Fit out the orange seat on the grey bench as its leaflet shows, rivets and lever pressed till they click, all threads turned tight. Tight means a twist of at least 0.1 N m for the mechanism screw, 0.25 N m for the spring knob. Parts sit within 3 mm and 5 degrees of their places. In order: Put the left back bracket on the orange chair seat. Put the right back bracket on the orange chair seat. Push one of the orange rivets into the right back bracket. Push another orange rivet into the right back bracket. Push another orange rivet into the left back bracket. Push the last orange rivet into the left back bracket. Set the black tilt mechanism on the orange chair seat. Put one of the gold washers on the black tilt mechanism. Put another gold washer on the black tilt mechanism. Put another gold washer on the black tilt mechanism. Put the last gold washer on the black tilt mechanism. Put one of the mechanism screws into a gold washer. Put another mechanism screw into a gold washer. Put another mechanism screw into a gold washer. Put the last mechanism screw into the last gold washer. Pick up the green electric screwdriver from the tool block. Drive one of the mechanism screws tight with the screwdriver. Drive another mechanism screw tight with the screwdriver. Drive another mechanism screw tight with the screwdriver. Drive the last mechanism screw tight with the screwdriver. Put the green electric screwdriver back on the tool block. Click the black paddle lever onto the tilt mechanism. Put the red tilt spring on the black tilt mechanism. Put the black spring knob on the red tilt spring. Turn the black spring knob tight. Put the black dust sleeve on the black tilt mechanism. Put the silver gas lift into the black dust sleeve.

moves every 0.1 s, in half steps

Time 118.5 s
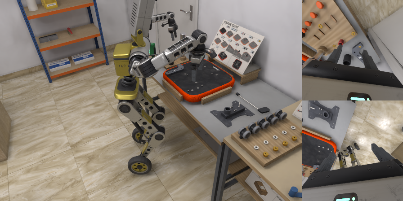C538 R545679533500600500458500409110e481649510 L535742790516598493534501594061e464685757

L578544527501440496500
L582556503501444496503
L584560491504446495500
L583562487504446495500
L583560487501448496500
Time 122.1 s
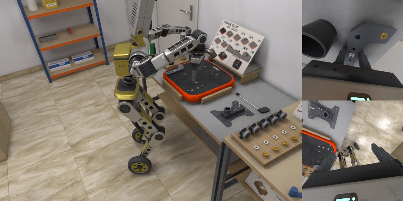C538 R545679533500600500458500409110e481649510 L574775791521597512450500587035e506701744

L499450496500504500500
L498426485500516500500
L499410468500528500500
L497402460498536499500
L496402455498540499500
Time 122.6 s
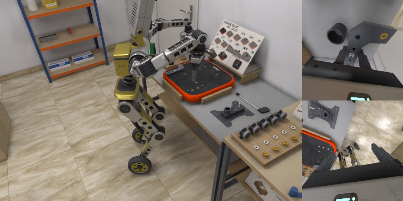C538 R545679533500600500458500409110e481649511 L573753784523597507471500596035e496691751

L497402453500542500500
L497402453500542500500
L497404453500540500500
L497404453499540502500
Re502500501 L498402451498542501500e505474497
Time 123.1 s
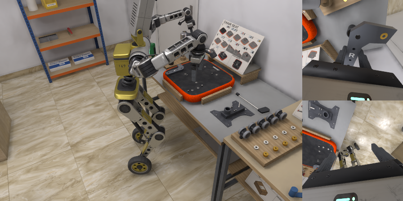C538 R545679533500600500458500409110e481649511 L572726771524597498509500600035e490686753

L498402451498542499500
L498404451500542500500
L497410447500542500500
L496424430500544500500
L494444413500544500500
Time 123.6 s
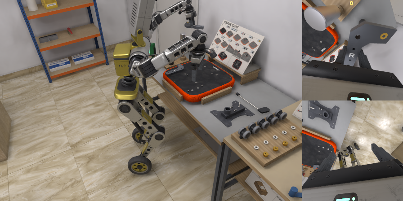C538 R545679533500600500458500409110e481649510 L571702755522597488548500588035e494679751

L496468401499544502500
L495484394499542502500
L496492393500540500500e510494495
L494494392498540499500e515490492
L494496392498540499500
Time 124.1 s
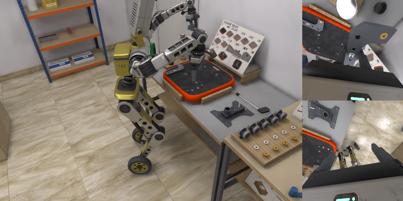C538 R545679533500600500458500409110e481649510 L570698726515597481578500562035e497677750

L494502392499540502500
R500498500 L494510394499542502500
L492516393498542499500
L491520395498540499500
L489522397500540500500
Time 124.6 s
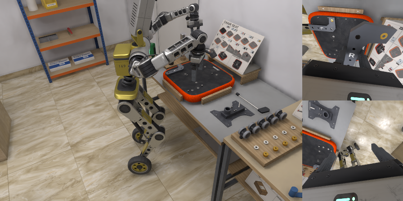C538 R545679533500600500458500409110e481649511 L568702697506597477596500527035e506678745

L489524397500540500500e537496473
L489524397500540500500
L491524397500540500500
L491526397498540499500
L490524399498540499500
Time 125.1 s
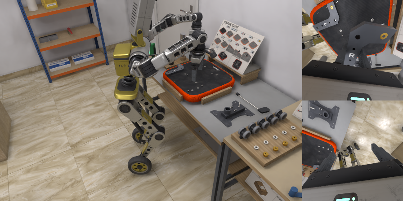C538 R545679533500600500458500409110e481649510 L565709668497597476599500489035e519678734

L490524399500540500500e551502440
L492526400500542500500e548498435
L489532401500542500500
L490544407498540499500
L490556414498540499500
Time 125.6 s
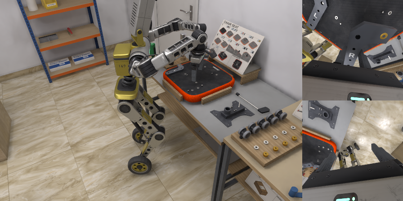C538 R545679533500600500458500409110e481649510 L562719641488597479587500451035e532680716

L492566421500540500500
L491570424501540498500
L490572428499540498500e522528433
L490572428498540499500e517528428
L492572429500540500500e512534422
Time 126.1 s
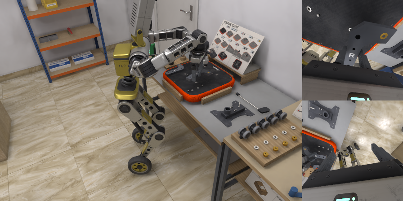C538 R545679533500600500458500409110e481649511 L559739620480597485562500421035e539689696

L493570431501538498500e507536421
L494560450501526498500e503526440
L496548472500514500500
L501526490498506499500
hold
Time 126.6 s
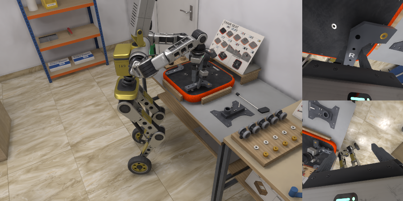C538 R545679533500600500458500409110e481649511 L558752611479597489547500412035e540696683

hold
hold
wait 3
L498508499
L497518497
L497520497
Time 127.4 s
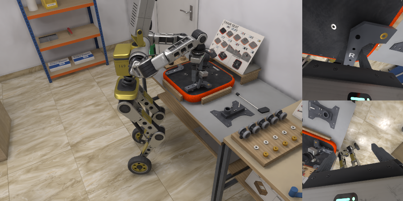C538 R545679533500600500458500409110e481649511 L558754611479597488547500412035e540697683

L500518500
L500516500
L500516500
hold
hold
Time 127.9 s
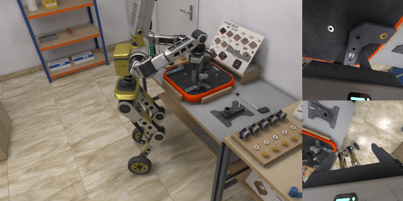C538 R545679533500600500458500409110e481649511 L558758610479597488547500412035e540699683

hold
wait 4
L499500498500500500517
hold
hold
hold
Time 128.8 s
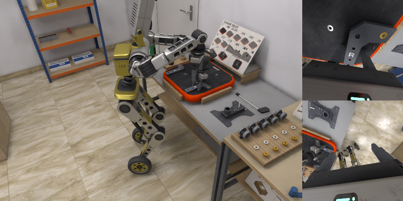C538 R545679533500600500458500409110e481649511 L558758610479597488547500412052e540699682

L499488502
L498468506
L492458527501496498500
L483462560503490497497
L475472586503486497500e491478595
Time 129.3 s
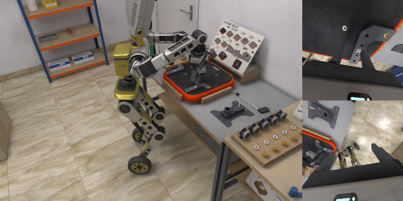C538 R545679533500600500458500409110e481650511 L555749619481598488551500414049e540695690

L469480597503484497500e482480603
L467484599503484497497e472488602
L467488599503484497500e464490600
L466494601505484497500e457492598
L466500603505486497500e447494595
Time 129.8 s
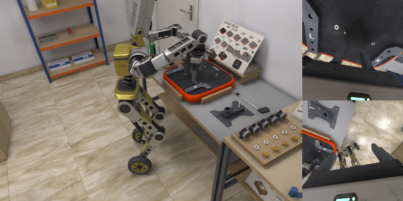C538 R545679533500600500458500409110e481650510 L546746646487599489564499423046e531692719

L468498601505486497497
L468502601505484497500
L468504601505484497500
L468500601505484497500
L466500601504484499496
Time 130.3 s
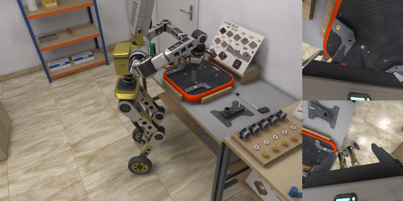C538 R545679533500600500458500409110e481649510 L537746674492599491575500434039e511690742

L467500599505484497500
L467500599505484497500
L468500601505486497500
L468504601505486497497
L469510599505484497500e391496524
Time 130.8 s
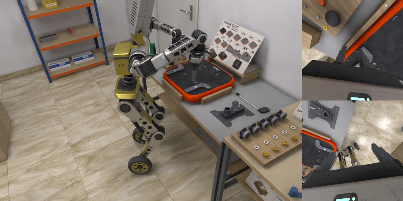C538 R545679533500600500458500409110e481649510 L528747702497600494584499445036e482687756

L467518597505484497500e398498514
L467526597504484499500e407494506
L470534595507484498497e416492501
L471538592507484498500
L474534580505486497500
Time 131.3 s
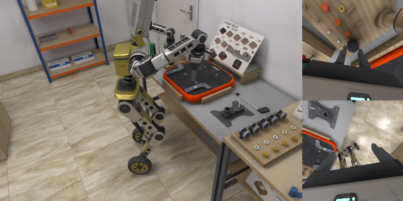C538 R545679533500600500458500409110e481649511 L520755728499600498591500459033e456685757

L480526563502490499500
L488516540502494499500
L495508517
hold
hold
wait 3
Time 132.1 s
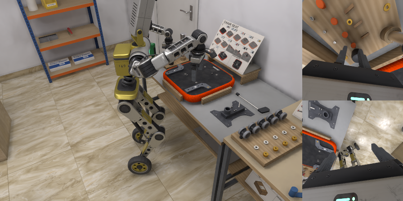C538 R545679533500600500458500409110e481649511 L517758735500600500593500462033e450684756

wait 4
L502500501
hold
hold
hold
L501516502502500501495
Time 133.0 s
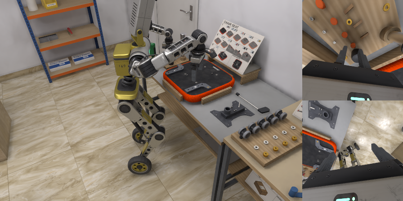C538 R545679533500600500458500409110e481649511 L518758735500600500593500462033e451684756

L505530504502500501492
L505536504
L501534502
L500520500
L500506500
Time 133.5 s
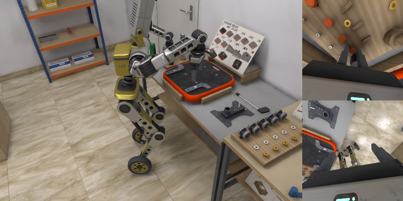C538 R545679533500600500458500409110e481649511 L518766736500600500593500462025e455684756

hold
hold
L500500500500500500475
hold
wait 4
L500480500
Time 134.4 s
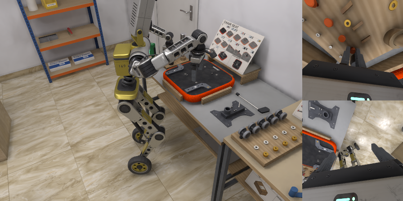C538 R545679533500600500458500409110e481649511 L518766736500600500593500462016e455684756

L500456500e480504498
L500430500
L501414496
L506414479
L515426456
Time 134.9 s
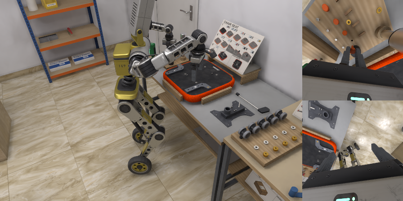C538 R545679533500600500458500409110e481649510 L519747734500600500593500462016e450685756

L524456432
L532484411
L534498404
L533500403
L533500403
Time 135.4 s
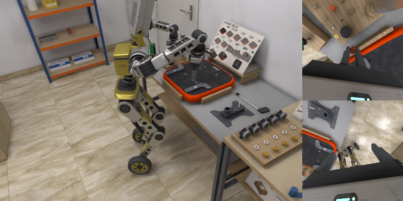C538 R545679533500600500458500409110e481649510 L527741711500600501593501462016e472686757

L534500406
L534502406
L534500406e609506461
L534500406e606500450
L534498406
